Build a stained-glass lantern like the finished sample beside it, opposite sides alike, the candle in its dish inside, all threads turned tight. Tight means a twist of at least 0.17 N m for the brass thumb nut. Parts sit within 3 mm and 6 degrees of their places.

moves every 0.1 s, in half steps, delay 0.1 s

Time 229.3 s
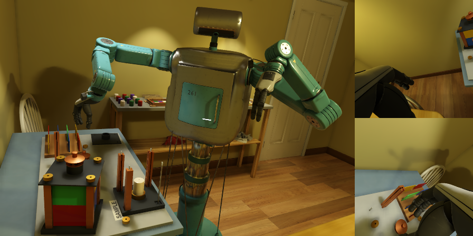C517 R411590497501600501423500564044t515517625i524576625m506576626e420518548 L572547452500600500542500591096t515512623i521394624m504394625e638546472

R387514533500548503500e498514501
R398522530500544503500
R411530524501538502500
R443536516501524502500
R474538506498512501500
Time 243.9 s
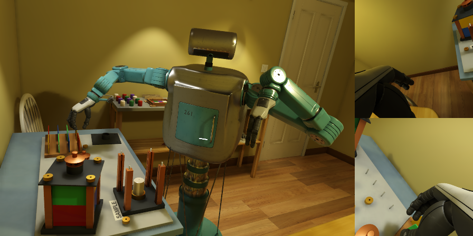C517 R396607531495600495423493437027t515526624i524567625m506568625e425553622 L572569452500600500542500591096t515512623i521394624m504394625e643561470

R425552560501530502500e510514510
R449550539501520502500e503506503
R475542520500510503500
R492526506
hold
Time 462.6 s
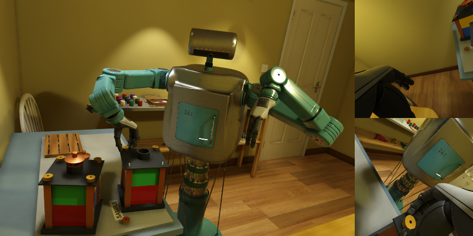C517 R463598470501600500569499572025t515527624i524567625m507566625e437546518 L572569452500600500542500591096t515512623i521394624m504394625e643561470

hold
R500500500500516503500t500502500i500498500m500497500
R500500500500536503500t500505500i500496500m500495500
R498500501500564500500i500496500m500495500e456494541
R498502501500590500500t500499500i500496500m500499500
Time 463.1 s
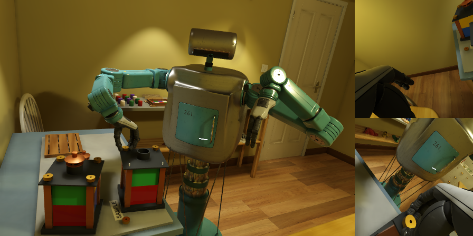C517 R463598470500600500581500558020t515529624i524564625m507564626e435546520 L572569452500600500542500591096t515512623i521394624m504394625e643561470

R498500501500604500500t501502499i500499500m500498499
R500500500499608498500t502507498i500498499m499496498e436490589
R499500498499608498500t502511497i499497498m499494497
R499498498499604498500
R500498500499596498500i499496499e471468568
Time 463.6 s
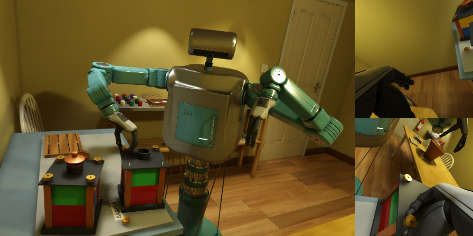C517 R462599470499600501595501468018t515530624i524564625m506563625e419543540 L572569452500600500542500591096t515512623i521394624m504394625e643561470

R500498500499588498500e485448548
R500498500500580500500t500509498
R500498500500576500500
R500498500499572498500e498480510
R500500500499574498500e497512503 Le499504498
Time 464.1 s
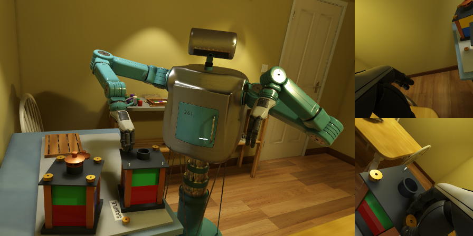C517 R463599470499600501546501411018t515530624i524564625m506563625e416532551 L572569452500600500542500591096t515512623i521394624m504394625e643561470

R499500498500582500500
R499498498500588500500
R500498497500596500500
R499498498500604500500
R499498498498608501500e546494418
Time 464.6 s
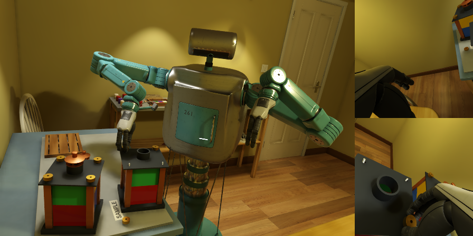C517 R463599470500600501469501405018t515530624i524563625m506563625e418533545 L572569452500600500542500591096t515512623i521394624m504394625e643562470

R499498498498608501500
R499498498498606501500e560500419
R497500500500606500500
R497500500501606502500e567488434
R498500501503608500500e577458442
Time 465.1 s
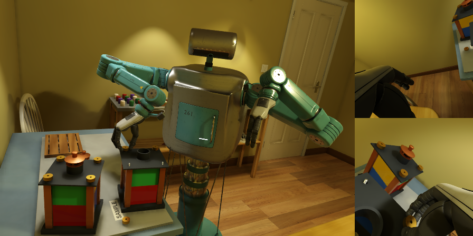C517 R463599470501600500404501473018t515530624i524563625m506563625e431534525 L572569452500600500542500591096t515512623i521394624m504394625e643562470

R498498501501608502500e576456453 Le501498502
R499498498498600501500
R500498500498562501500
R498500501500522500500e509504492
hold
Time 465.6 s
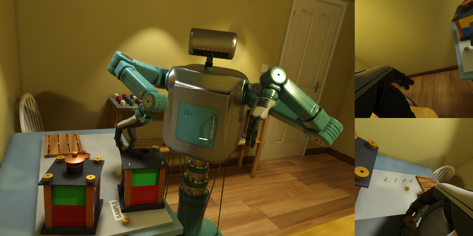C517 R463599470500600500412500548018t514530624i524563625m506563625e447529514 L572569452500600500542500591096t515512623i521394624m504394625e643561470

hold
R498498501500484500500t501508498i500498499m500497499
R498498501500464500500t500503500i500499500m500499500
R497498500500432500500t500499500i500501500m500501500
R499500498500404500500t499499500m500502500e464468538
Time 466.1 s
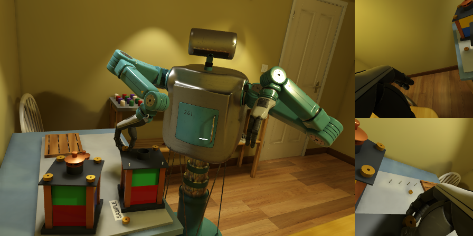C517 R463598470500600500405500531019t515529625i524563625m506563625e446528515 L572569452500600500542500591096t515512623i521394624m504394625e643561470

R500500500500392500500t499499500i500503500m500502500
R501500502500390500500i500502500
R498500501502388499500t499500499i500501500m500501500e434490570
R500500500500388497500e434496578
R501500502499390498500
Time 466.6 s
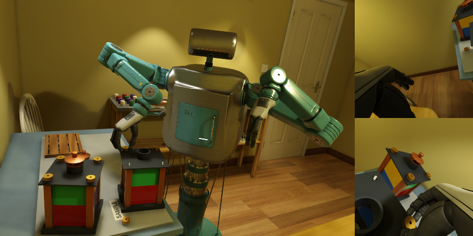C517 R462598470500600501422500437024t514527624i524565625m506565625e433522528 L572569452500600500542500591096t515512623i521394624m504394625e643562470

R501500502499390498500e444510583
R500502500500394500500
R500500500502400499500m500501500e473500556
R500500500500414497500e490488535
R499498498499428498500
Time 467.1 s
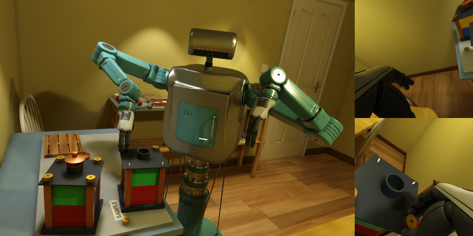C517 R463599471499600501508501400024t514527624i524565625m506566625e420523547 L572569452500600500542500591096t515512623i521394624m504394625e643562470

R497498497499436498500e489518512
R497500497499438498500t501500500i500501500
R497500500500436500500
R500500500498434501500
R501500502500430500500
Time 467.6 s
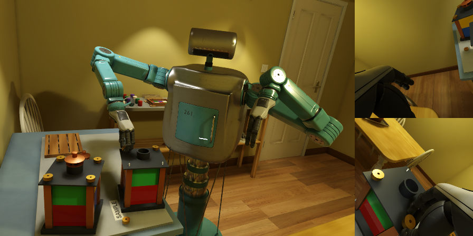C517 R462598470500600500562501422024t515527624i524566625m506566625e417528550 L572569452500600500542500591096t515512623i521394624m504394625e643561470

R501500502500418500500
R500500500500404500500m500501500
R502502499500394500500e536530424
R502502499500390500500
R502500499500388500500e562512412
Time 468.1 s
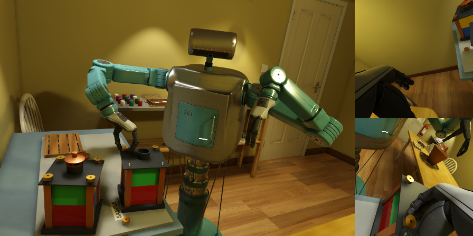C517 R462599470500600500600500494025t515527624i524566625m506567625e420541538 L572569452500600500542500591096t515512623i521394624m504394625e643562470

R500500500500388500500
R500500500500388503500
R500502500500390503500e576498432
R500500500500422503500
R497498500500466503500
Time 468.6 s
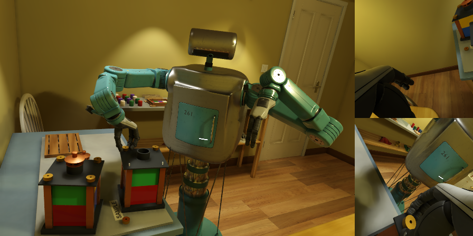C517 R463599470502600500560499580025t515527624i524566625m506567625e438544517 L572569452500600500542500591096t515512623i521394624m504394625e643562470

hold
R498500501500498503500
hold
hold
R499500498498512501500t500503500i500497500m500496500
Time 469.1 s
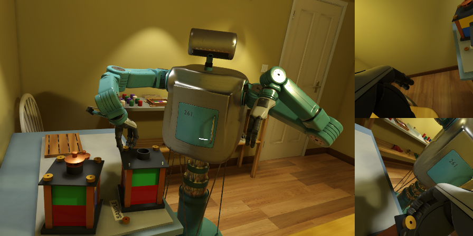C517 R463598470501600500553500585025t515527624i524566625m506567625e441543515 L572569452500600500542500591096t515512623i521394624m504394625e643562470

R499500498500528500500
R500500500500554500500i500497500m500496500
R500500500500584500500t500498500i500496500m501499500e444496549
R498500501500600500500t500501500i499500500
R498500501500604500500t501505499i499499499m500498499
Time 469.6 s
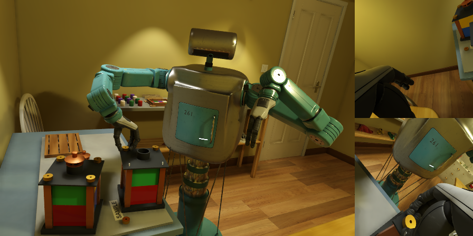C517 R463598470500600500586500551021t515528624i524563625m506564625e434543521 L572569452500600500542500591096t515512623i521394624m504394625e643562470

R499500498499604498500t501510498i499497499m499495498e437488581
R499500498499604498500
R500500500499604498500t501508498i500495499
R500500500499604498500t501508498m500495499e467464574
R500498500499594498500
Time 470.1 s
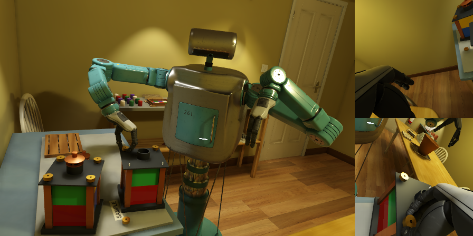C517 R462599470499600500591501459018t515530624i524563625m506563625e418540542 L572569452500600500542500591096t515512623i521394624m504394625e643562470

R500498500499578498500e498442533 Le500498500
R502500499500570500500
R500500500502566499500
R500500500502562499500e513460500
R500500500500560500500t500507498m500497498e503496497
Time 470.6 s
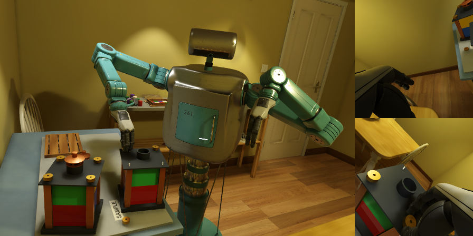C517 R463599470500600500544501410018t515530624i524563625m506563625e418524549 L572569452500600500542500591096t515512623i521394624m504394625e643561470

R500500500500564500500t500506498i499497499e493528495
R500500500500580500500t501506499e495540481
R499500498500596500500t502507499i499496499m500496499
R499498498497604500500t502508499m500495499e532498438
R499498498497606500500t502509498i499495499
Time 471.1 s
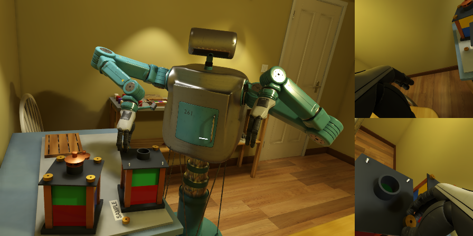C517 R463599470500600501474501404018t515530624i524563625m506563625e419528545 L572569452500600500542500591096t515512623i521394624m504394625e643561471

R499500498500606500500
R499500498500606500500e560496419
R499500498501606502500e564492424
R499500498501604502500e565498434
R499500498500604500500
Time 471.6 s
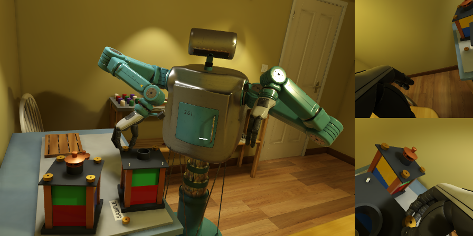C517 R463599470500600500406500467018t515530624i524562625m506562625e433526525 L573569452500600500542500591096t515512623i521394624m504394625e643561470

R499500498500604500500e557502453
R500500500500604500500
R500498500500596500500e539516468
R499500498500558500500
R499500498500520500500
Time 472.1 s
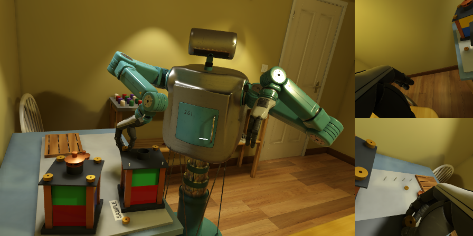C517 R463599470500600500415500553018t515530624i524562625m506562625e446529514 L572569452500600500542500591096t515512623i521394624m504394625e643561470

hold
hold
Rt502506498i499498499m500498499
hold
R500500500500490500500t501503499i500499499m500499499
R500500500500474500500t500500501i500499500m500499500
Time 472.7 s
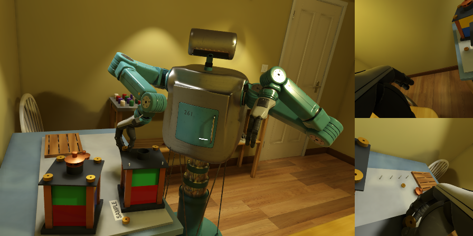C517 R463599470500600500417500555018t514529624i523563625m506563625e447530513 L572569452500600500542500591096t515512623i521394624m504394625e643561470

R498498501500446500500t500499500i500501500m500501500
R497498500500416500500t500499500i500501500m500502500e472472529
R500500500500396500500t500498500i500502500m500503500
R501500502500390500500i500502500
R500502500500390500500t499499500e443478560
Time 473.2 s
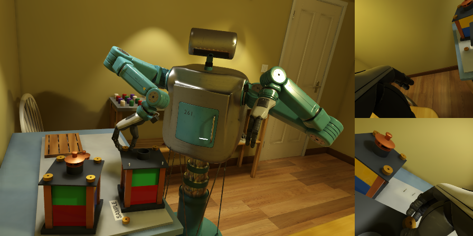C517 R463598470500600500401500490023t515527625i524565625m506565625e441525519 L572569452500600500542500591096t515512623i521394624m504394625e643561470

R500500500500390500500t500500499i500501500m500501500
R501500502502390499500
R498500501502390499500t500501500i500501500e435508585
R497500500500392500500
R500500500499396498500e457508574
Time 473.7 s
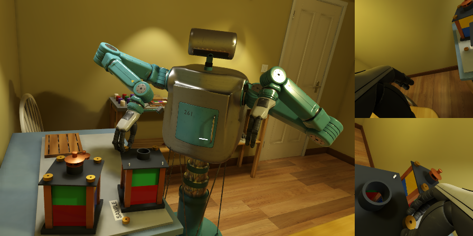C517 R463599470500600501457500410025t515527624i524566625m506567626e425523537 L572569452500600500542500591096t515512623i521394624m504394625e643561470

R500500500500406497500e476494553
R497498500500422497500
R497498497500434500500e497490515
R497500497500438500500
R499500496498438501500e484544506
